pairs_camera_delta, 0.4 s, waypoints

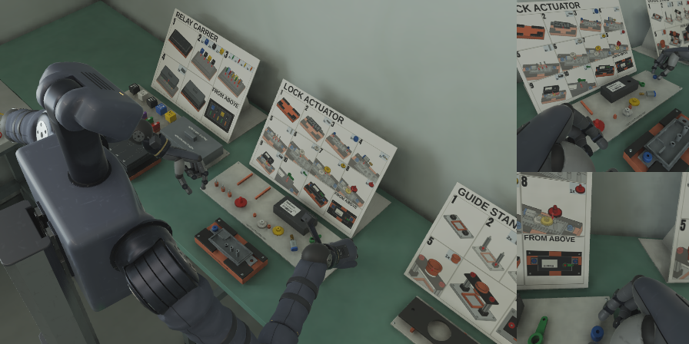R 209 223 1642, -13 29 95, 95 -25 20, 16, tips 15 25 125, 15 68 126, 7 44 74, -10 40 66, -22 39 60. L -176 43 1686, 25 94 23, -91 30 -28, 14, tips 15 -26 125, 16 -67 125, 6 -44 74, -10 -40 66, -22 -39 60. Camera 1388, -1 -68 -73

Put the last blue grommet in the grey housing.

R: position x=+1 y=+6 z=+7 rotation rx=+0.1 ry=+0.1 rz=+0.0 grip=+1 thumb thumb_x=+0 thumb_y=+0 thumb_z=+0 index index_x=+0 index_y=+0 index_z=+0 middle middle_x=+0 middle_y=+0 middle_z=+0 ring ring_x=+0 ring_y=+0 ring_z=-1 little little_x=+0 little_y=+0 little_z=+0 | L: position x=+0 y=+0 z=+0 grip=+1 thumb thumb_x=+0 thumb_y=+0 thumb_z=-1 index index_x=+0 index_y=+0 index_z=+0 middle middle_x=+0 middle_y=+0 middle_z=-1 ring ring_x=+0 ring_y=+0 ring_z=+0 little little_x=+0 little_y=+0 little_z=+0
